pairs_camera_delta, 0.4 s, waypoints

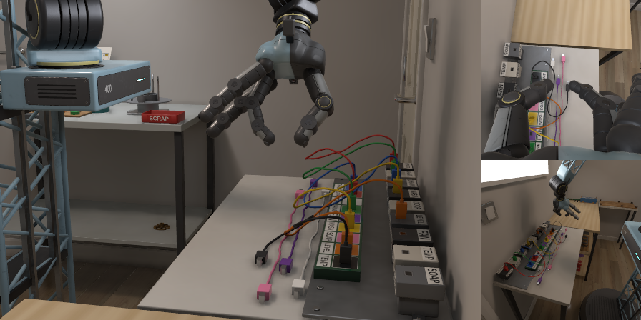R 71 -44 985, -10 93 -35, -98 -3 19, 29, tips 0 -27 176, 30 124 157, 0 25 178, -30 125 157. Base. Camera 394, 0 -97 -22

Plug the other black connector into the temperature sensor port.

position x=-73 y=+124 z=+56 rotation rx=-4.3 ry=-0.5 rz=+1.1 grip=-1 thumb thumb_x=+0 thumb_y=-1 thumb_z=+0 index index_x=+0 index_y=+0 index_z=+0 middle middle_x=+0 middle_y=+0 middle_z=+0 ring ring_x=+0 ring_y=+0 ring_z=+0 | base forward=+0 left=+0 turn_left=+0.0
